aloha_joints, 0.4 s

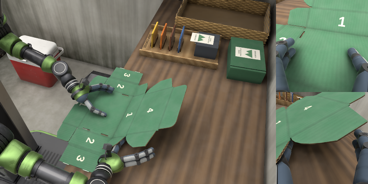R joints 0 24 51 70 -93 -31, 645 4 876, 50 86 -8, 81 -43 39, 126, tips 0 -73 146, 12 74 146, -12 74 147. L joints -5 -34 112 68 -26 26, 441 182 839, 90 20 -39, 18 -98 -8, 114, tips 0 66 146, 12 -65 147, -12 -65 146. Torso joints 628. Base. Camera 810 -442 1687, -23 63 -74, 94 33 0
[-0.091, -0.597, 1.957, 1.193, -0.449, 0.457, 0.90, 0.000, 0.066, 0.146, 0.012, -0.065, 0.147, -0.012, -0.065, 0.146, -0.003, 0.424, 0.895, 1.223, -1.626, -0.547, 1.00, 0.000, -0.073, 0.146, 0.012, 0.074, 0.146, -0.012, 0.074, 0.147, 0.628, 0.000, 0.000, 0.000]

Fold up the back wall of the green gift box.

[-0.107, -0.586, 1.940, 1.092, -0.431, 0.535, 0.90, 0.000, 0.067, 0.146, 0.012, -0.065, 0.147, -0.012, -0.064, 0.146, -0.003, 0.421, 0.903, 1.234, -1.629, -0.547, 1.00, 0.000, -0.076, 0.145, 0.012, 0.074, 0.147, -0.012, 0.074, 0.147, 0.627, 0.000, 0.000, 0.000]
